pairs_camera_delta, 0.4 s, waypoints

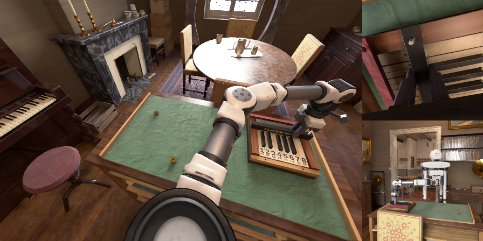R 524 53 609, 0 68 74, -29 70 -65, 21. Base. Head -1 47. Camera 573, 0 -68 -74

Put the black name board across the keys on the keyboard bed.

position x=-1 y=+1 z=+1 rotation rx=+0.0 ry=+0.0 rz=+0.0 grip=+15 | head pan=+0.1 tilt=-0.1
